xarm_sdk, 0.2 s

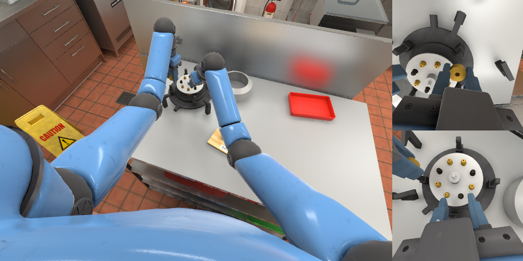R 686 138 1030, 42 35 -84, 64 -77 0, 39. L 705 258 1030, 0 0 -100, 45 89 0, 29. Base. Camera 97 14 1606, 50 11 -86, 21 -98 0
right.set_servo_cartesian([686.0, 138.0, 1030.2, -180.0, -32.9, 40.0])
right.set_gripper_position(351)
left.set_servo_cartesian([704.9, 258.2, 1029.7, -179.8, 0.3, 153.2])
left.set_gripper_position(261)
base.move(0.0, 0.0, 0.0)

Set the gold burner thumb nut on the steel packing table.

right.set_servo_cartesian([717.0, 165.3, 1035.4, -180.2, -32.2, 40.6])
left.set_servo_cartesian([688.4, 302.4, 1023.8, -180.0, -0.3, 145.7])
left.set_gripper_position(180)
base.move(0.2, 0.2, 0.0)
